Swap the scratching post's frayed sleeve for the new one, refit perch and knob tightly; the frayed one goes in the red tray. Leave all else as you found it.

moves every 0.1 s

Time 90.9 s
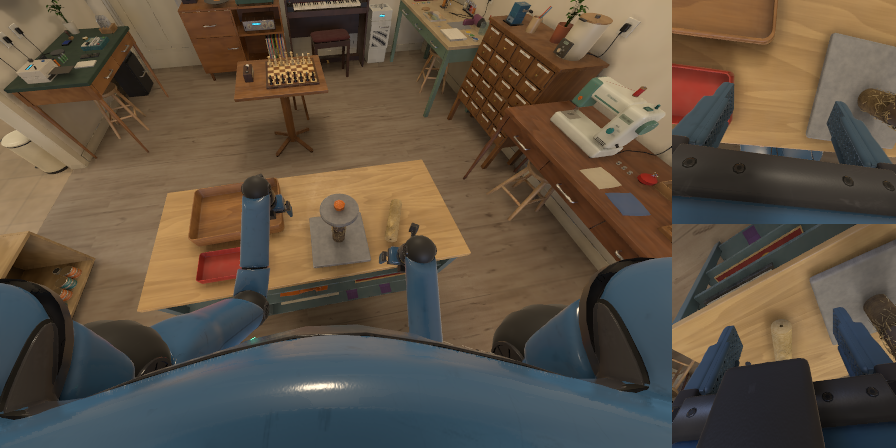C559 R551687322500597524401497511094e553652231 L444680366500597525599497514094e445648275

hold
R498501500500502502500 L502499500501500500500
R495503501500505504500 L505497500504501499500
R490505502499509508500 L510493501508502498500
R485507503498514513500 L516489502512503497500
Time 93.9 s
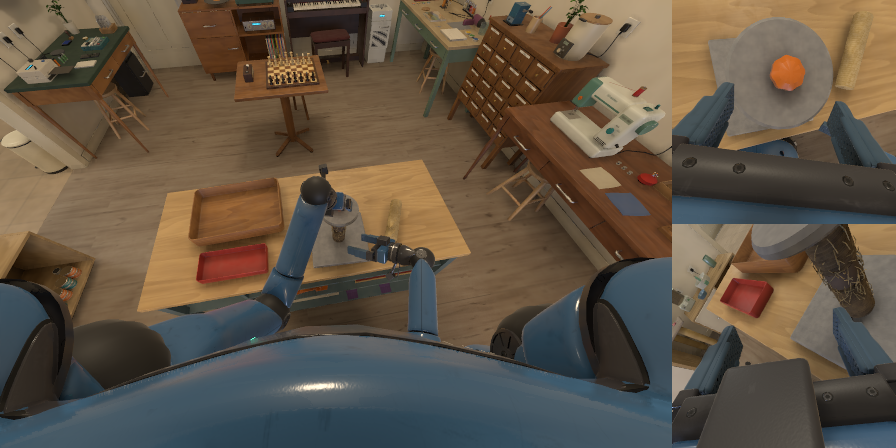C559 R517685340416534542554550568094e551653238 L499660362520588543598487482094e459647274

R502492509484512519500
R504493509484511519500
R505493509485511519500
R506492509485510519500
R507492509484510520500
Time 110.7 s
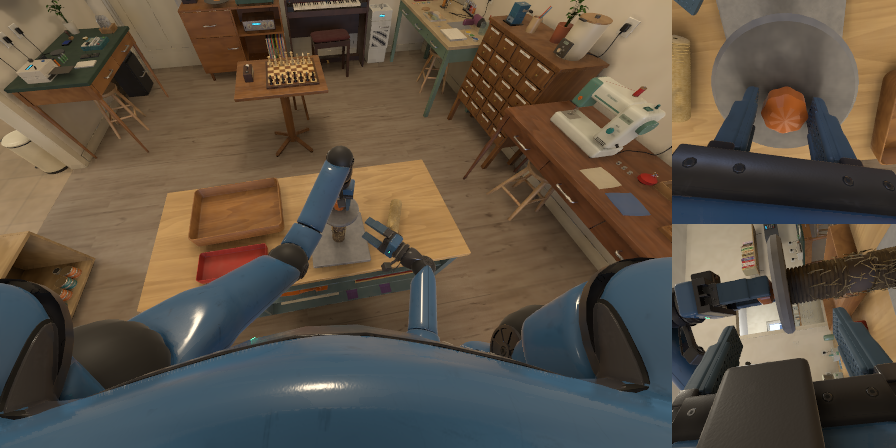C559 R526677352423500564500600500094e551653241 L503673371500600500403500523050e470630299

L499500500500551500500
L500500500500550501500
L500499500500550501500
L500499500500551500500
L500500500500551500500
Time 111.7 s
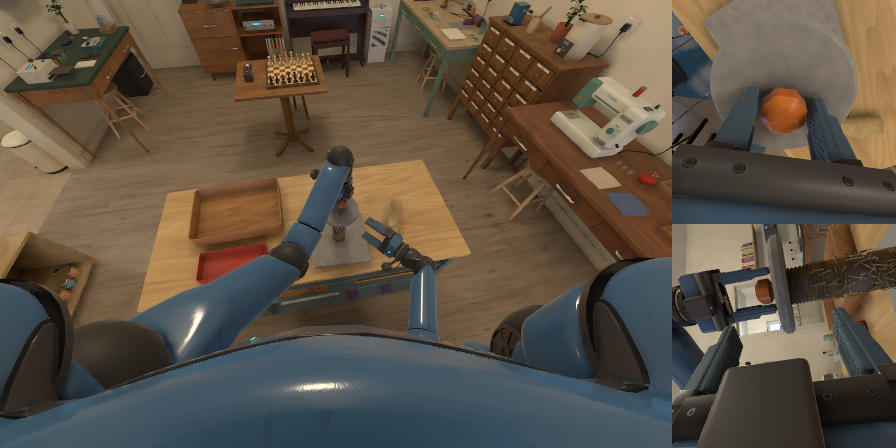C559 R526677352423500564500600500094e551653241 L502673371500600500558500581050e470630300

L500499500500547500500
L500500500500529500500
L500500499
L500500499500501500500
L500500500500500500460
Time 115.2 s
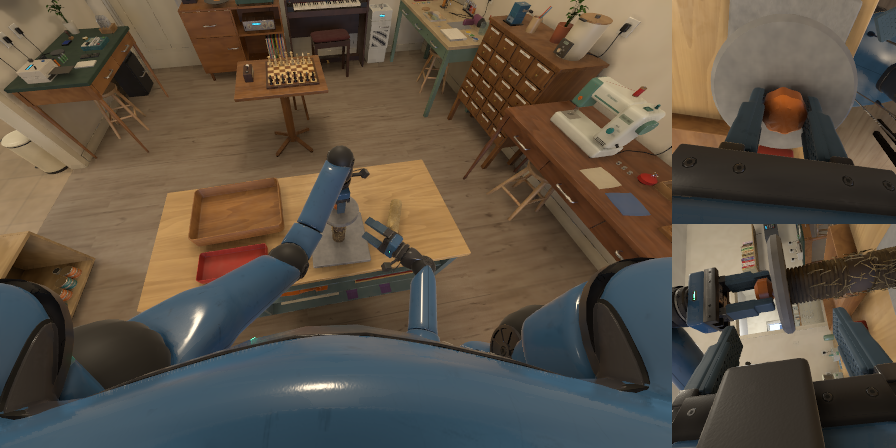C559 R526677352423500564500600500094e551653241 L502673371500600500530500405039e470630299

L500499500500449500500
L500499500500453500500
L500499500500471500500
L500499500500490500500
hold
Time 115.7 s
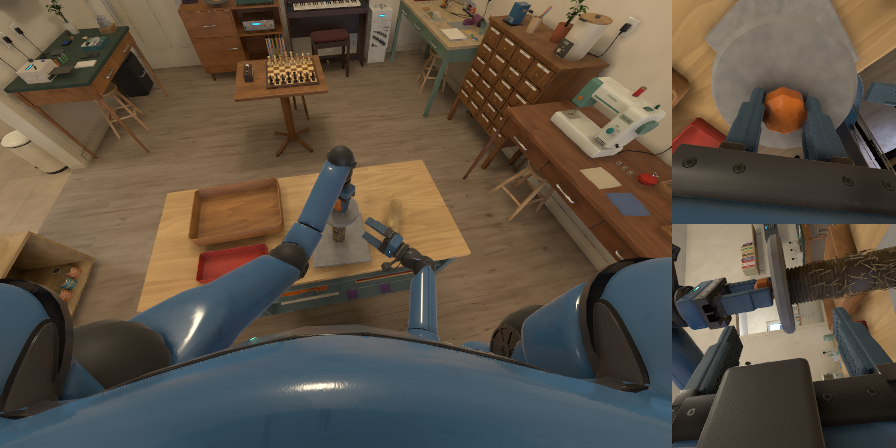C559 R526677352423500564500600500094e551653241 L502673371500600500576500435039e470630300

hold
hold
hold
L500498500
hold
hold
L500498500500500500511
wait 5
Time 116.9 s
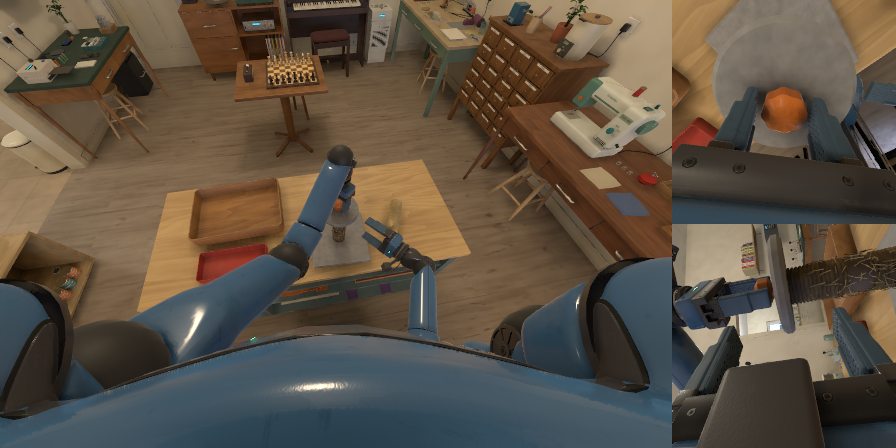C559 R526677352423500564500600500094e551653241 L502672371500600500576500435050e470630300

L500500499500512500500
L500500499500532500500
L500500500500546500500
L500500500500550500500
L500500500500551500500
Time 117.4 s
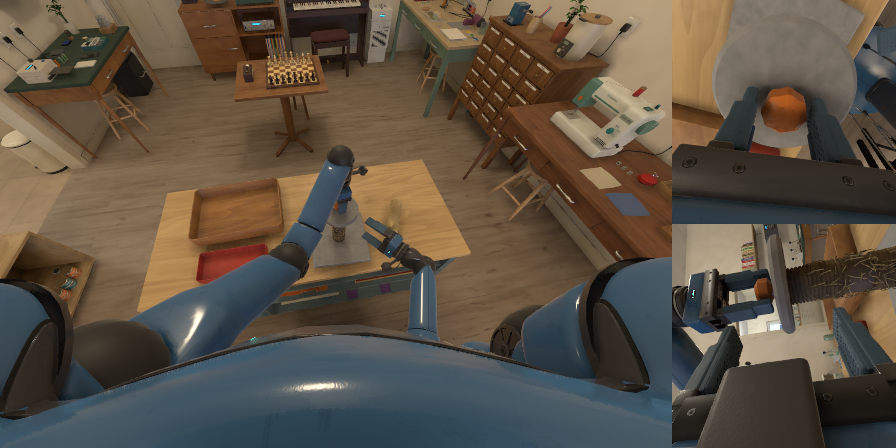C559 R526677352423500564500600500094e551653241 L502672371500600500524500403050e470630300

L500500500500551500500
L500500500500550500500
L500500499500550500500
L500499499500551500500
L500499500500551500500
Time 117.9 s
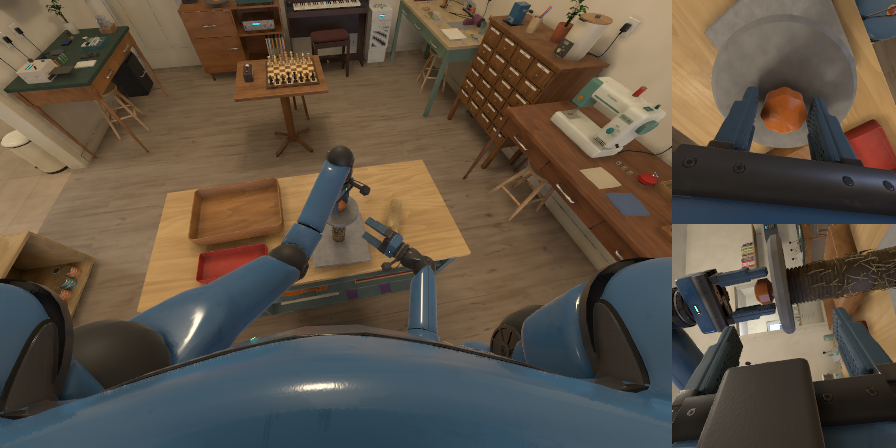C559 R526677352423500564500600500094e551653241 L502672371500600501433501426050e470630299

L500500500500551500500
L500500500500550501500
L500500500500550501500
L500499500500551500500
L500499500500551500500
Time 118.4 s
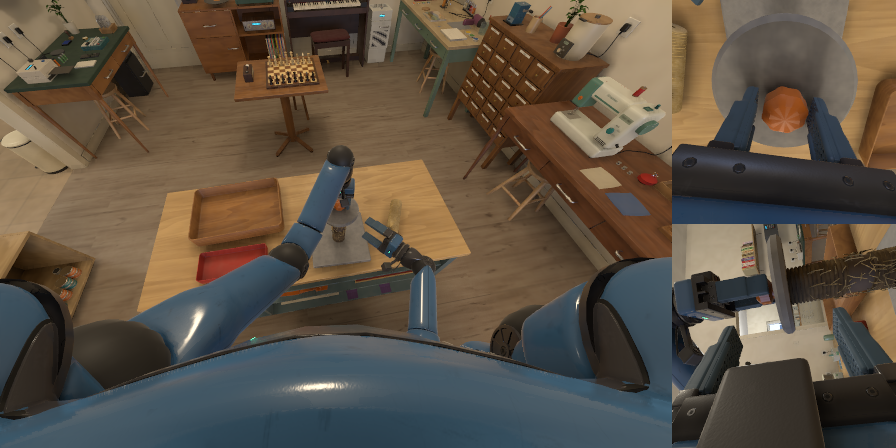C559 R526677352423500564500600500094e551653241 L502672371500600501401500514050e470630299

L500500499500550500500
L500500499500551500500
L499500500500551500500
L500500500500550500500
L500499500500550500500
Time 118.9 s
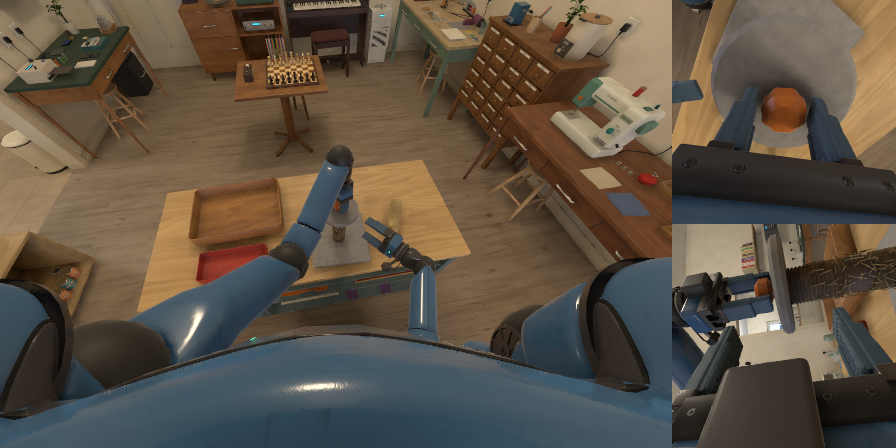C559 R526677352423500564500600500094e551653241 L502672371501600500456500590050e470630299

L500499500500551501500
L500500500500551501500
L500500499500551500500
L500499500500551500500
L500500500500550500500
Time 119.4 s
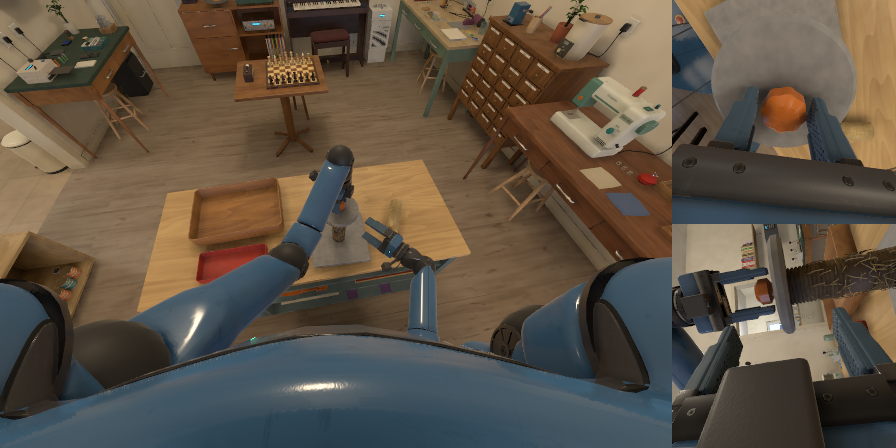C559 R526677352423500564500600500094e551653241 L502672371500600500550500586050e470630300

L500500500500550500500
L500500499500539500500
L500499500500518500500
L500500500500504500500
hold
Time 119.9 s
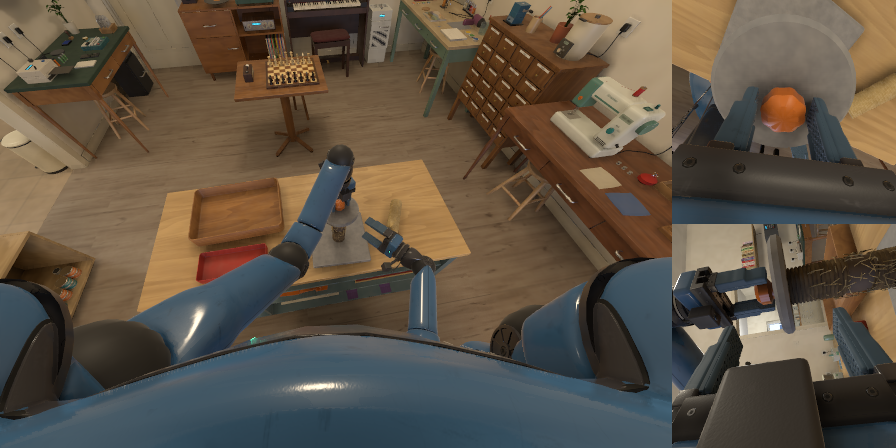C559 R526677352423500564500600500094e551653241 L502672371500600500588500548050e470630300

L500500499500500500460
L500499500500500500460
L500499500500500500460
hold
L500500500500500500460
L500500500
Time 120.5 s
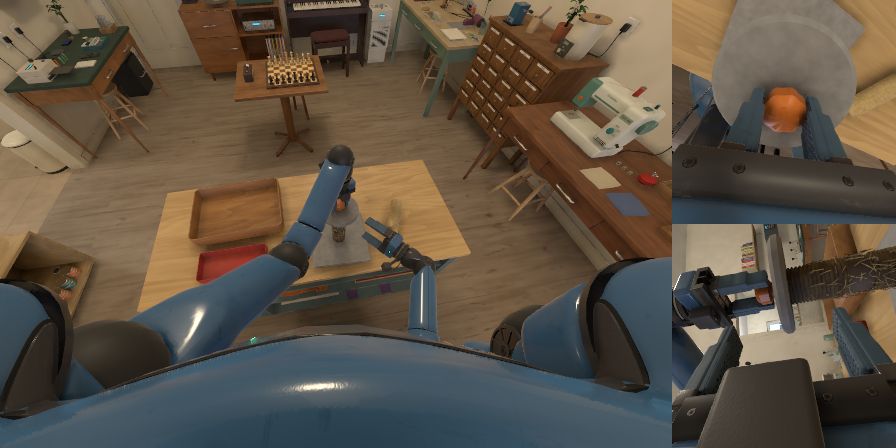C559 R526677352423500564500600500094e551653241 L502672371500600500588500548038e470630300

L500500500500488500500
L500500500500467500500
L500500500500454500500
L500500500500450500500
L500500500500449500500
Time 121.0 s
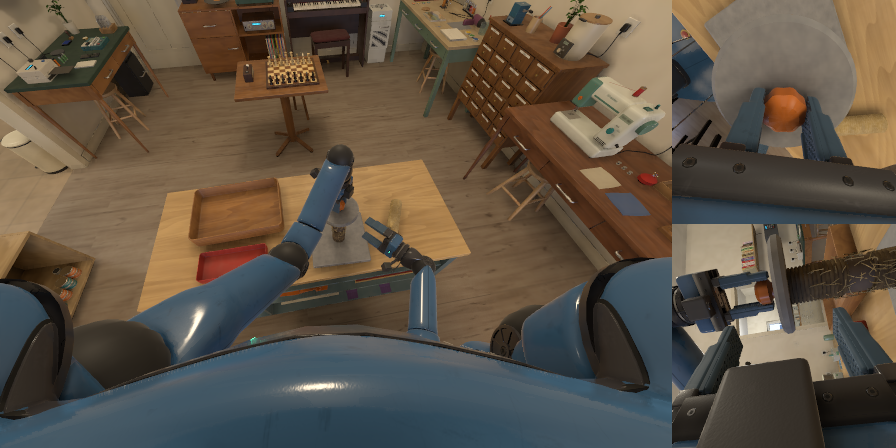C559 R526677352423500564500600500094e551653241 L502672371500600499544500590038e470630300

L500500500501449500500
L500500500501450500500
L500500500500450500500
L500500500500449500500
L500500500501449500500
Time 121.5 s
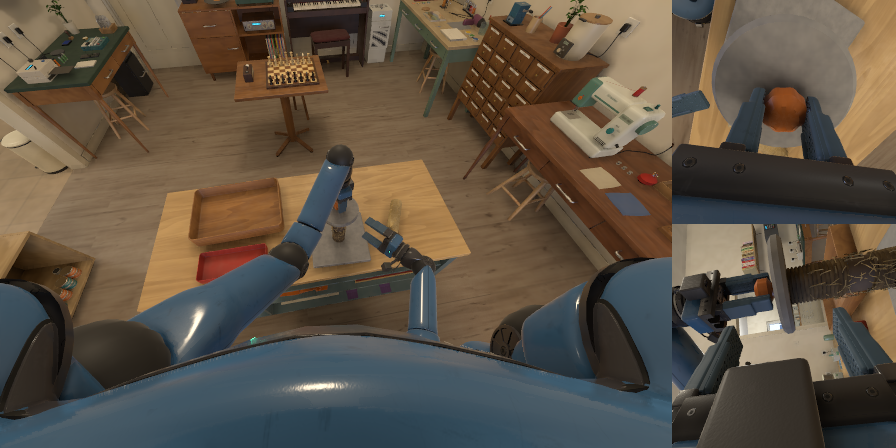C559 R526677352423500564500600500094e551653241 L502672371500600500450500587038e470630300

L500500500500449500500
L500500500500449500500
L500500500501449500500
L500500500500450500500
L500500500500450500500
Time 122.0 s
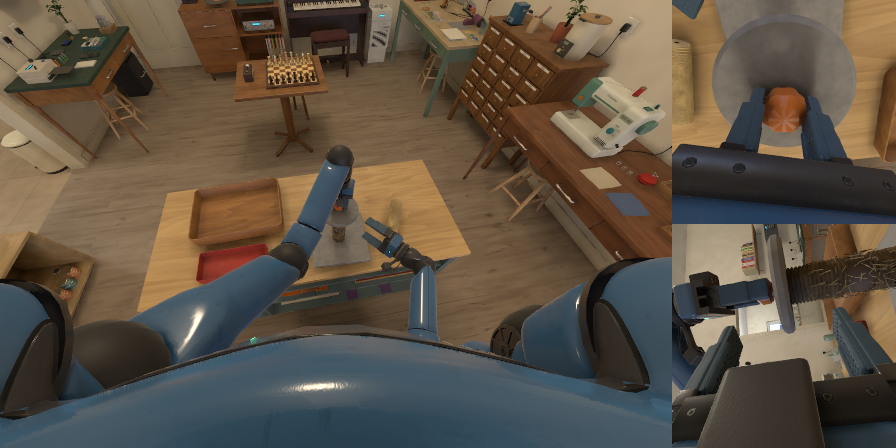C559 R526677352423500564500600500094e551653241 L502672371500600500400500507038e470630300

L500500500500449500500
L500500500500449500500
L500500500500449501500
L500500500500449500500
L500500500500449500500
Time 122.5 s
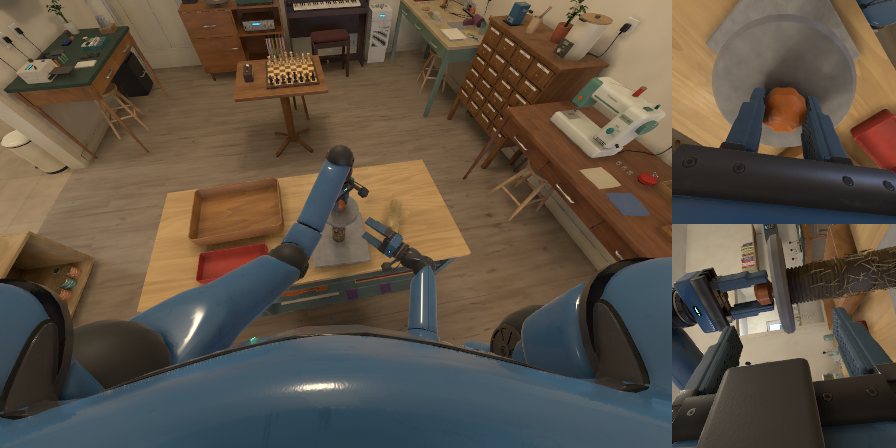C559 R526677352423500564500600500094e551653241 L502672371500600500438501421038e470630300

L500500500500449500500
L500500500500450500500
L500500500499450500500
L500500500500449500500
L500500500500449500500
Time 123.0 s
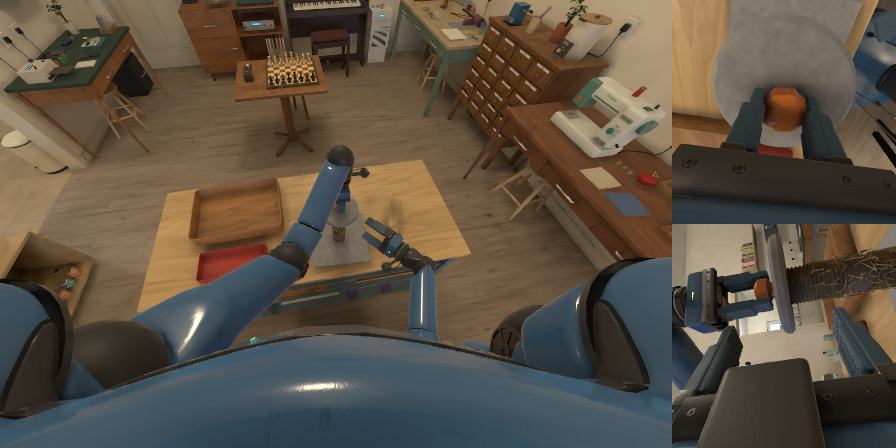C559 R526677352423500564500600500094e551653241 L502672371500600500530500405038e470630300

L500500500499449500500
L500500500500461500500
L500500500500482500500
hold
hold
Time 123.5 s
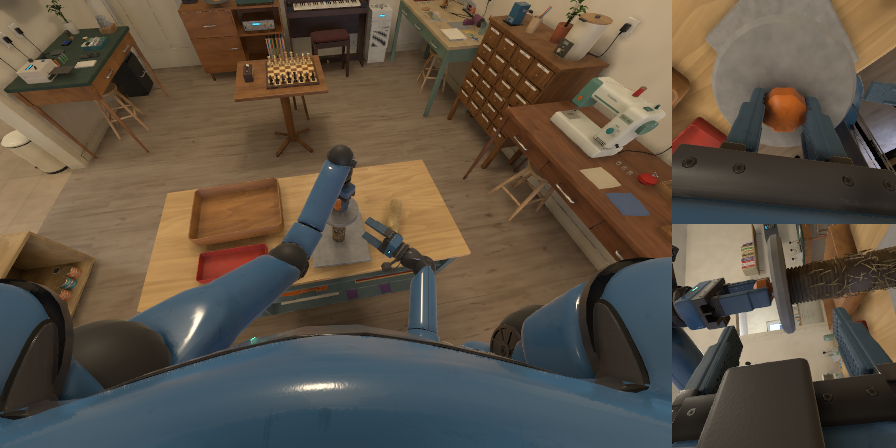C559 R526677352423500564500600500094e551653241 L502672371500600500576500435038e470630300

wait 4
L500501500
hold
hold
L500501500500500500512
hold
hold
L500500500
L500499500500511500500
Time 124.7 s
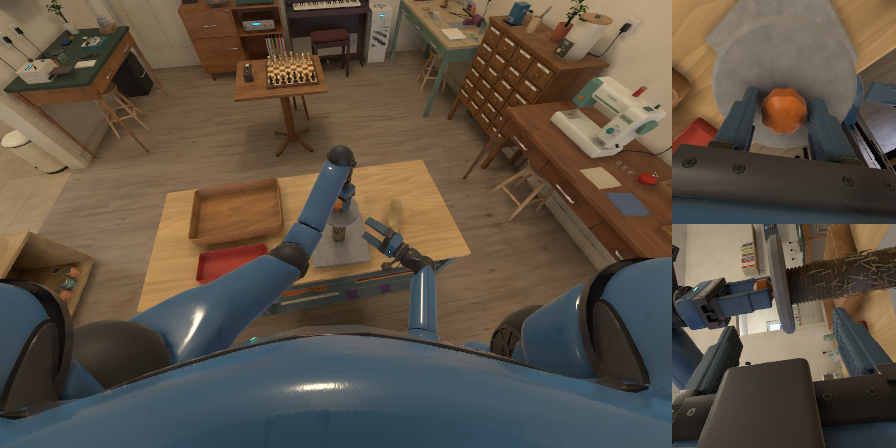C559 R526677352423500564500600500094e551653241 L502672371500600500576500435050e470630300

L500499499500532500500
L500499499500546500500
L500500500500550500500
L500500500499551500500
L500500500499551500500
